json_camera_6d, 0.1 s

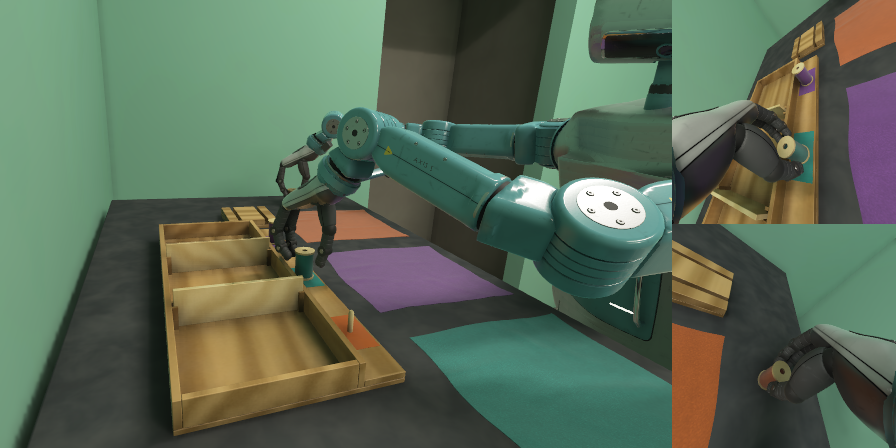R -123 -91 1186, -7 96 28, -98 -11 16, 24, tips 15 25 124, 24 64 126, 7 64 125. L -49 48 665, -6 96 27, 86 19 -48, 41, tips 15 -19 125, 24 -75 125, 6 -75 125. Base. Camera 1087, 7 -96 -28
{"right": {"position": [-0.123, -0.091, 1.186], "rotation": [-0.185, 0.261, -0.948, -0.981, -0.113, 0.160], "gripper": 0.024, "thumb": [0.015, 0.025, 0.124], "index": [0.024, 0.064, 0.126], "middle": [0.007, 0.064, 0.125]}, "left": {"position": [-0.049, 0.048, 0.665], "rotation": [0.510, -0.204, 0.836, 0.858, 0.193, -0.476], "gripper": 0.041, "thumb": [0.015, -0.019, 0.125], "index": [0.024, -0.075, 0.125], "middle": [0.006, -0.075, 0.125]}, "base": [0.000, 0.000, 0.000]}

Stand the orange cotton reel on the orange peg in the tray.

{"right": {"position": [-0.121, -0.120, 1.176], "rotation": [-0.185, 0.260, -0.948, -0.981, -0.115, 0.160], "gripper": 0.009, "thumb": [0.016, 0.039, 0.121], "index": [0.022, 0.055, 0.124], "middle": [0.007, 0.058, 0.123]}, "left": {"position": [-0.047, 0.021, 0.653], "rotation": [0.510, -0.204, 0.836, 0.858, 0.194, -0.476], "gripper": 0.041, "thumb": [0.015, -0.018, 0.125], "index": [0.024, -0.075, 0.125], "middle": [0.006, -0.076, 0.125]}, "base": [0.000, 0.000, 0.000]}
